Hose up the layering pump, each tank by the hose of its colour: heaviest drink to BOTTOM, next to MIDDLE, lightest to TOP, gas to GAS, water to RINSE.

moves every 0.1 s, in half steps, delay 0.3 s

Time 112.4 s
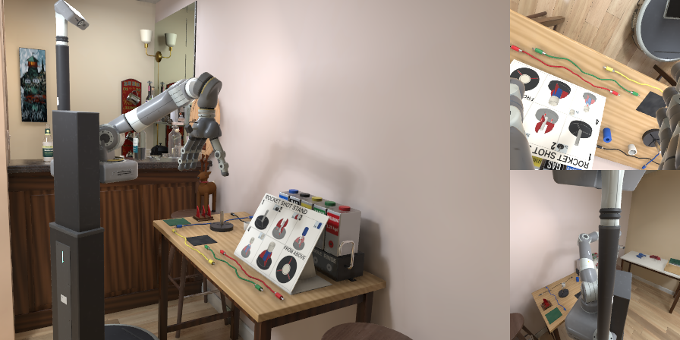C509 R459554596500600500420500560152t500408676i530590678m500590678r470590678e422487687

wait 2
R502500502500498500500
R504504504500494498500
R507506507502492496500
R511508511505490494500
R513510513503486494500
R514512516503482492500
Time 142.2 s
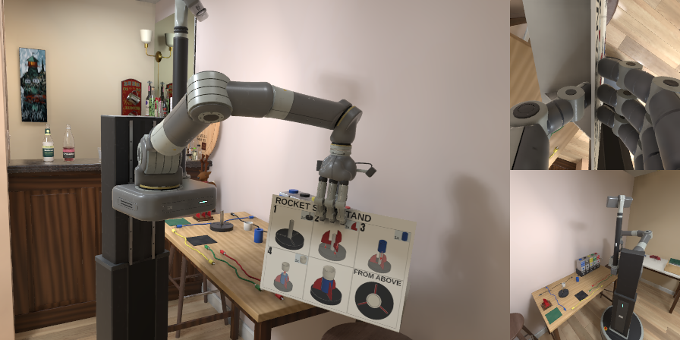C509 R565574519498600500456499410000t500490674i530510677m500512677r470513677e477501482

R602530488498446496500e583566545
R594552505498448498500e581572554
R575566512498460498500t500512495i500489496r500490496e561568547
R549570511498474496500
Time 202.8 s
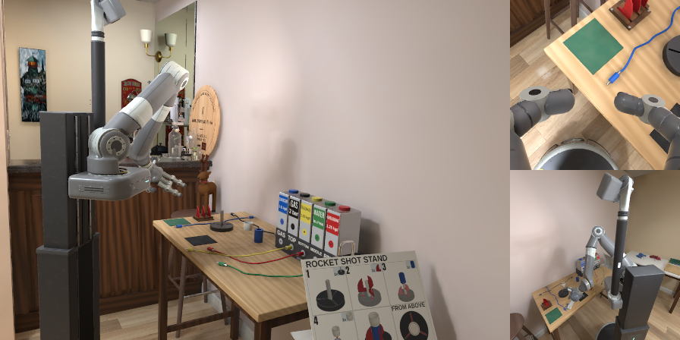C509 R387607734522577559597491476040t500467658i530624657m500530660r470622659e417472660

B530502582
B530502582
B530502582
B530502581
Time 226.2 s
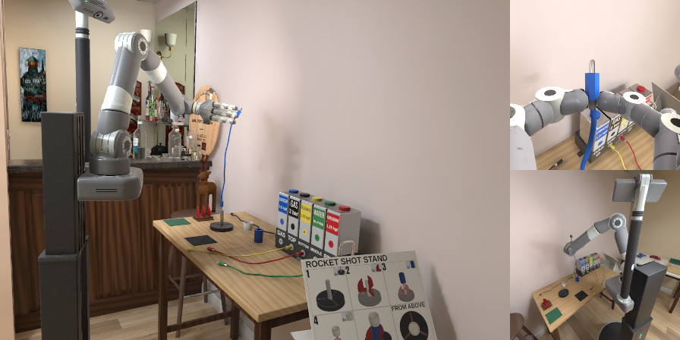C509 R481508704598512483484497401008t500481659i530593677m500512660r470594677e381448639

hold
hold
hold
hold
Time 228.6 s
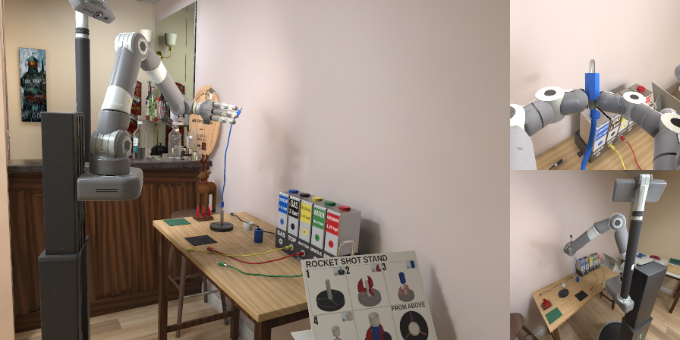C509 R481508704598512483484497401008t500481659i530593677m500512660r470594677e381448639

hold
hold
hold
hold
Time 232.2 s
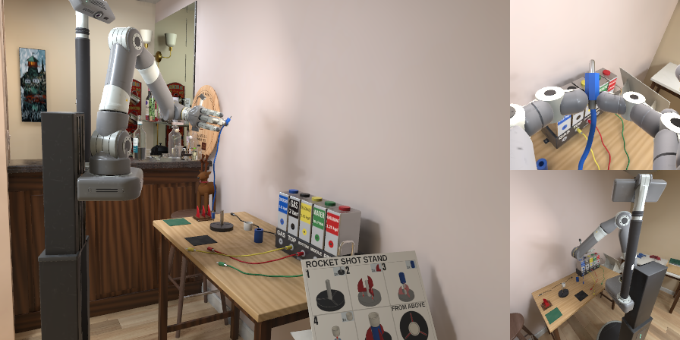C509 R469518678593516467468491406008t500481659i530595677m500512660r470594676e378445630

R489554410495520507500
R504560413496520509500
R527566429498518509500
R549570444498514509500
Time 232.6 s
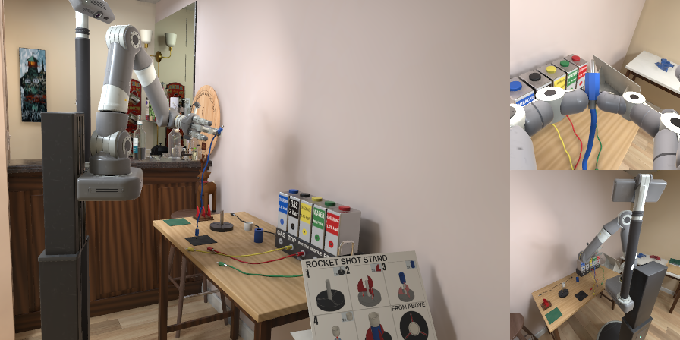C509 R463530655586520452454485412008t500481659i530595677m500512660r470595676e378444626

R564570457498506509500
R574568463500500508500
R579564466500494510500
R581562470500490510500
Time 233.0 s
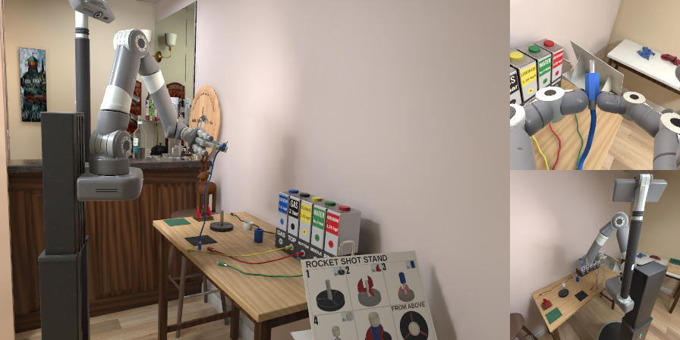C509 R473545641579523443447480418008t500481659i530595677m500512660r470595676e384448636

R582560472500488510500
R582558474500486510500
R585556475500486508500
R587556475500484508500
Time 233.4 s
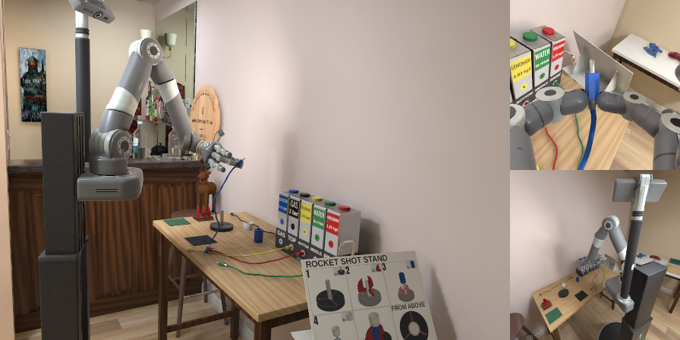C509 R491560634580527447452476416008t500481659i530594677m500512660r470595676e396454646

R587556477502482510500
R585554477500480510500
R585554477500480508500
R585558477500480508500
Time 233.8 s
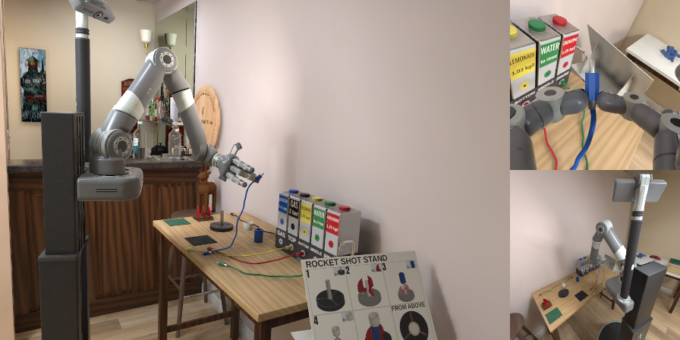C509 R508571630583531453461473412008t500481659i530594677m500512660r470595676e407460650

R583562478498478511500
R579564479497478513500
R575568478497478513500
R571574480495476515500
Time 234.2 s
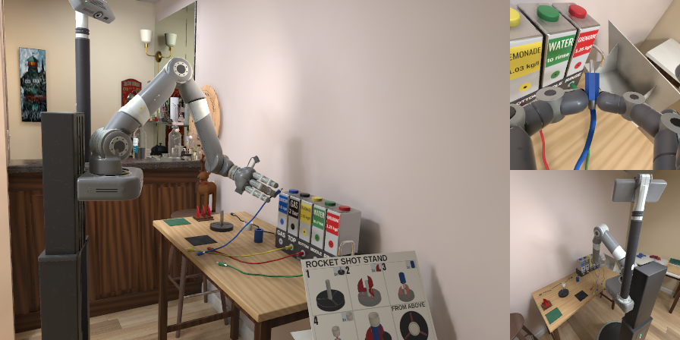C509 R529586624586537466477469408008t500481659i530594677m500512660r470595676e426471650

R563580480494474518500
R553584480492474518500
R539590483490472519500
R528596486488470521500
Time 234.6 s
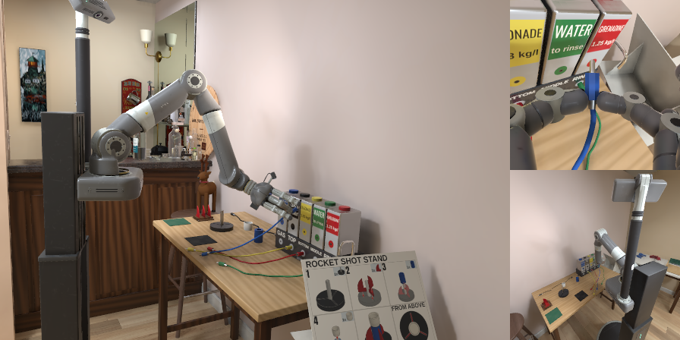C509 R543600620586544476493463407008t500481659i530594677m500512660r470595676e438480646

R518602488487472523500
R512602491484472522500
R514602499483474518500e539574483
R519600504485476516500e533578493
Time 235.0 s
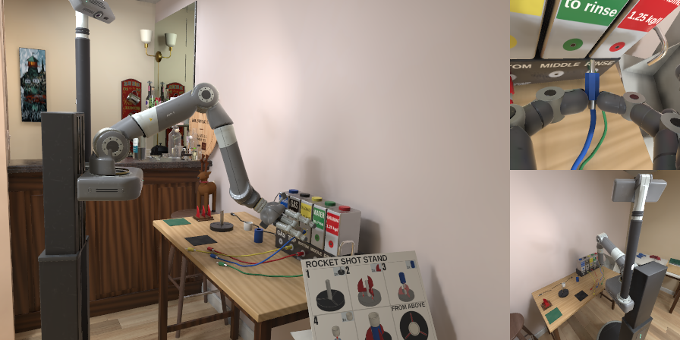C509 R551625616582557489520455413008t500481659i530594677m500512660r470595676e454496636

R523580509490484510500
R523554511495492505500
R514528509
Rt500520487m500471479
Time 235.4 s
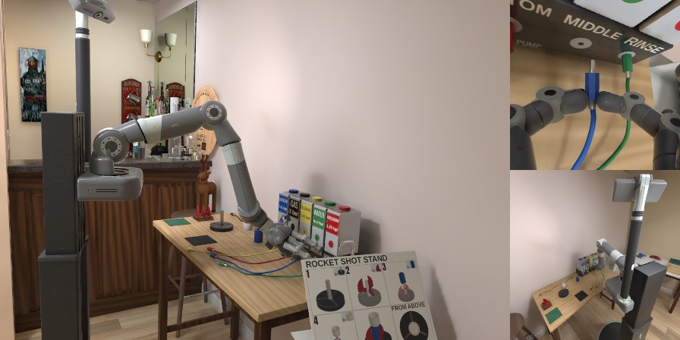C509 R555646617576565495539449423008t500481659i530594677m500512660r470595676e461512635

Rt500519488i500499500m500473481r500499501
Rt500516491i500497501m500477486r500496502
Rt500512493i500495502m500482490r500494503
Rt500510494i500497501m500485492r500496501
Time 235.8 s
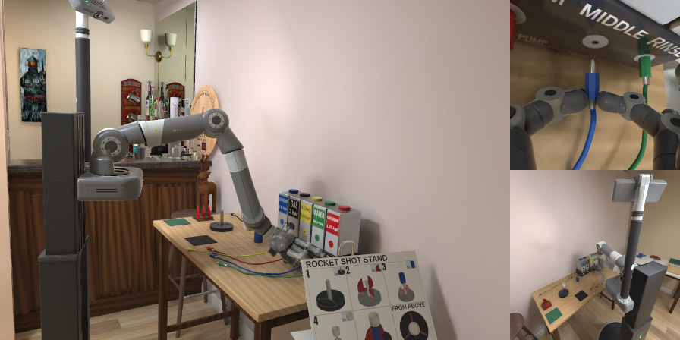C509 R557650618575565496540449424008t500481659i530594677m500512660r470595676e462516635

R498500502i500499500r500501500
R499500504i500502499r500503499
hold
hold
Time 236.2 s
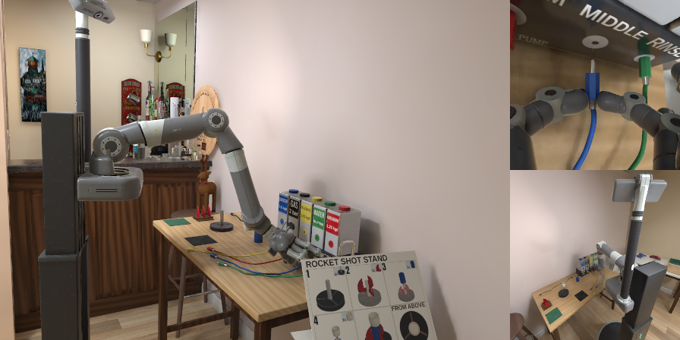C509 R557650618575565496540449424008t500481659i530590678m500512660r470590678e462516635

Ri500502499r500501499
hold
hold
R517498504
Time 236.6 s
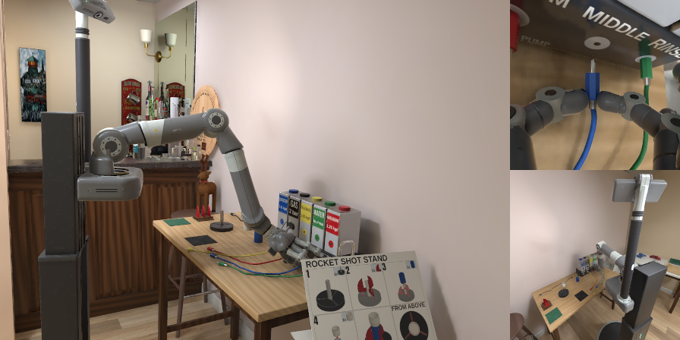C509 R557650618575565496540449424008t500481659i530592677m500512661r470593677e462516635

R531496510502502498500
R527496511502504498500
R514496509500504502500t500512493i500501500m500482489r500501500
R506492507497508505500t500514492m500479487
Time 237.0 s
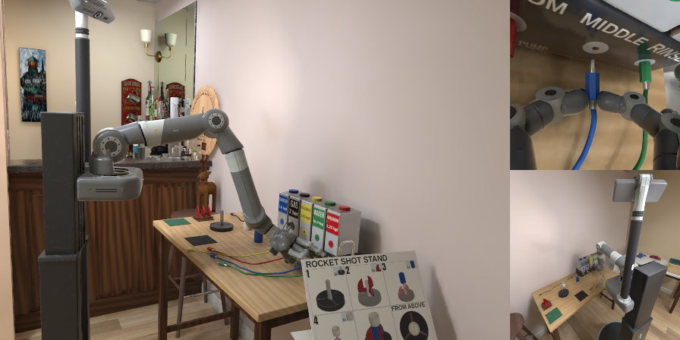C509 R560649619576565496539449424008t500481659i530594676m500512661r470594676e462517635

R504488507495512507500t500516491m500476485
R503486512495514507500t500518489m500474482
R505484513497512505500t500519488m500472480
R509488512503504495500t500520487m500470479
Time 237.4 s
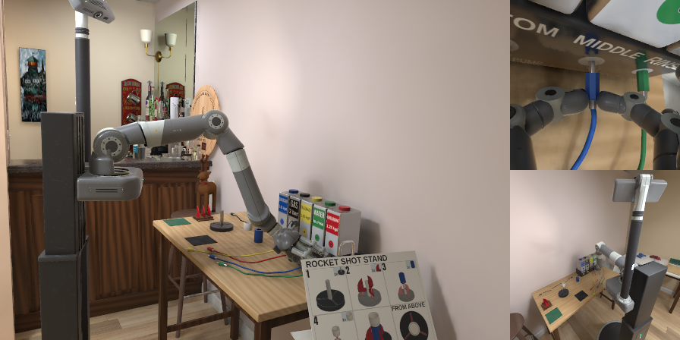C509 R562648620573567491537449423008t500481659i530595676m500512661r470595676e461518640

R511492512507496486500
R512494508510490479500
R510494506513486475500
R508494507515484474500
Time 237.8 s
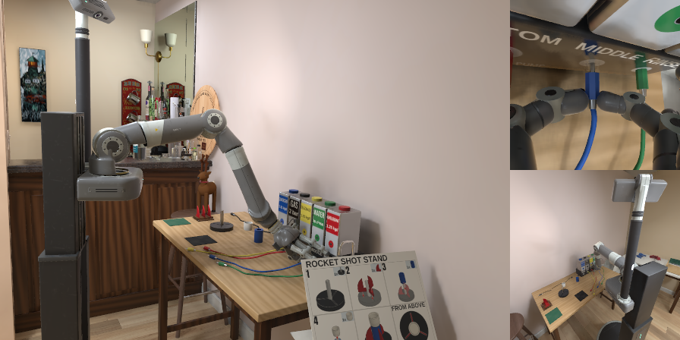C509 R561648621574566491536449422008t500481659i530595676m500512661r470595676e460518641

R505494505515484474500
R503494503515484474500
R504496501513484477500e516536453
R504498501513484477500
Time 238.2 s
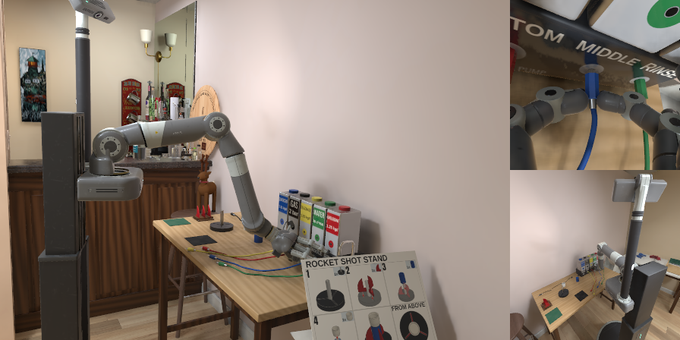C509 R562647622585552505536449422008t500481659i530595676m500512661r470595676e465521629

R505498503514486479500
R505498503509490486500
hold
hold
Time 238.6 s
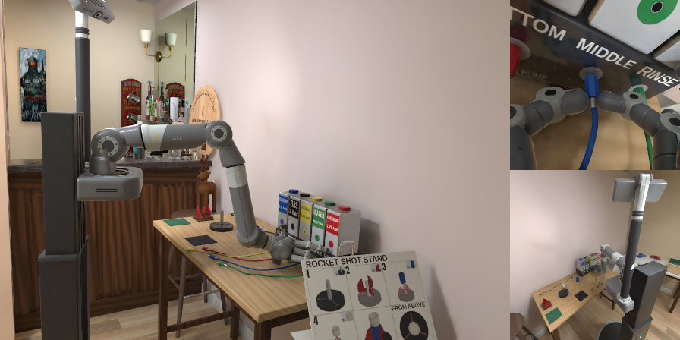C509 R563647622591536519536451421008t500481659i530595676m500512661r470595676e468529619

R506496507
R508496508
R510496510
R515496513
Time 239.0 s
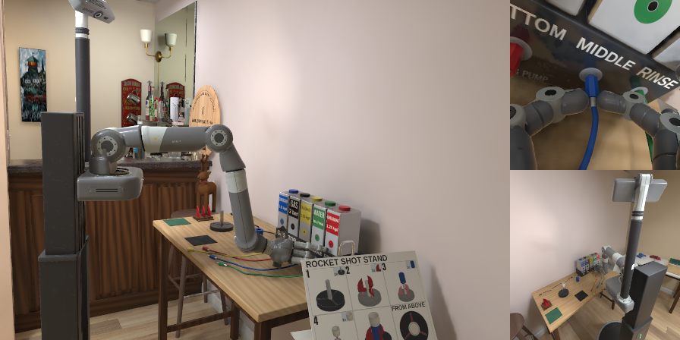C509 R563647622592534521537451421008t500481659i530595676m500512661r470595676e468530618

R516496517
R516496517
R516494517
R516494517
hold
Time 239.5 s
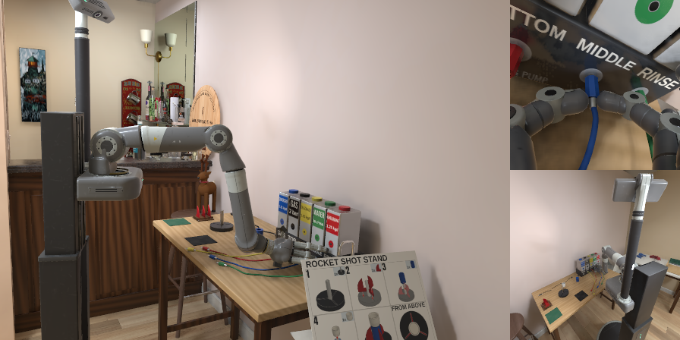C509 R563647622592534521536452421008t500481659i530595676m500512661r470595676e468530618

hold
R502496508t500519489m500472481
R497496505t500509496m500486493
R495496503t500499500m500499500
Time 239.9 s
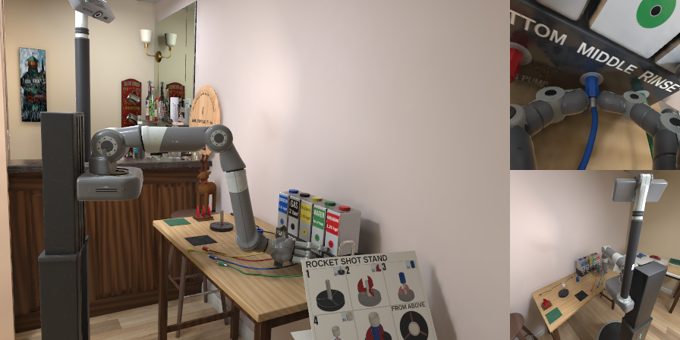C509 R564647623592534521536451420008t500481659i530595676m500512661r470595676e468530618

R494494499t500498500m500501500
R486474493500502502500t500496499m500503499
R476452485501506504500t500495500m500505500e490442512
R458428476504518509500t500490499i500511494m500512499r500511494e478404529
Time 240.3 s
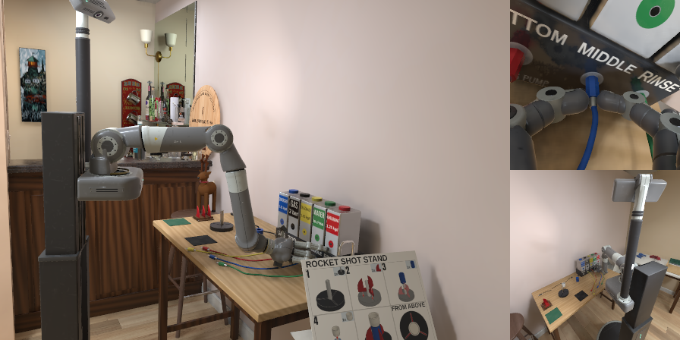C509 R563646623592534522536451421008t500481659i530595676m500512662r470595676e468530618

R442412476508530519500t500485499i500517491m500517499r500519489e463374535
R436412477513542524500t500490499i500520488m500514499r500520488e448366536
R433424482518550527500i500516489r500519487e439376540
R431440493522554526500i500514490r500513490
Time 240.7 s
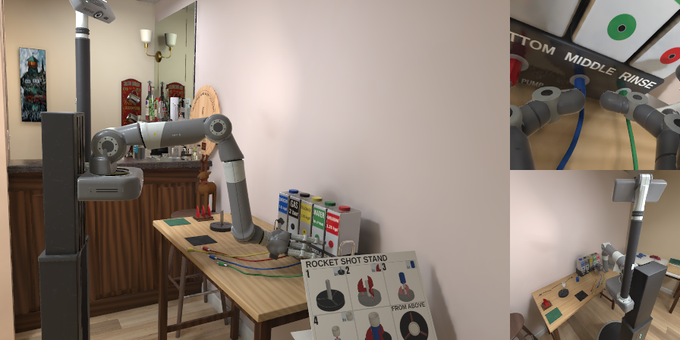C509 R556634619591538514531455416021t500475658i530599674m500519661r470599674e464510622

R431452501521554522500i500510492r500509493
R428464509520552518500t500500501
R426470518518550515500t500501501i500503497
R428478526515546511500r500501499
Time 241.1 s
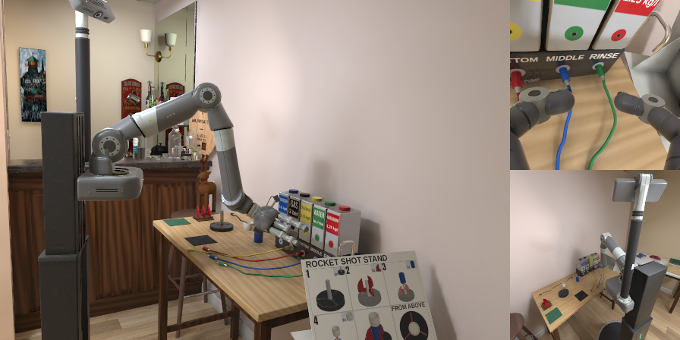C509 R541618615583554488504472404041t500467657i530620661m500531660r470621660e450486630

R429484532512542510500
R432488533510540508500
R432490535508538508500
R431492540508536507500
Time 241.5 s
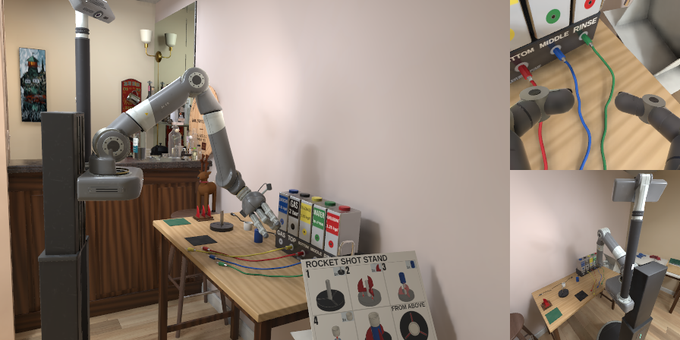C509 R525612619570564469472485405040t500467658i530624657m500531660r470624657e437476643

R429492542508536507500
R422494546508538507500
R417496551508540507500
R410498558508542507500
